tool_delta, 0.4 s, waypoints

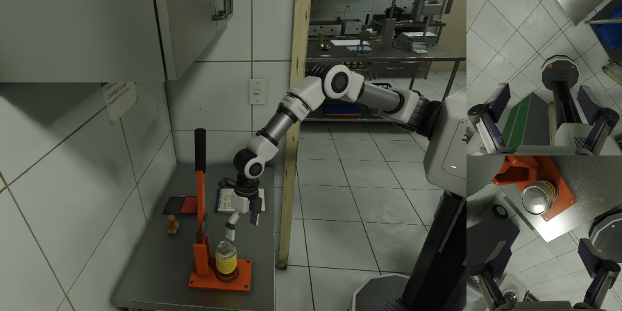R 4 654 640, -10 98 -16, 66 19 73, 96. L 501 338 219, 0 100 0, -62 0 78, 96. Camera 1664, -2 52 85, 100 4 0

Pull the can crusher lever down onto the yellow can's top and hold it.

R539513403514455525500 L500501500500500500500
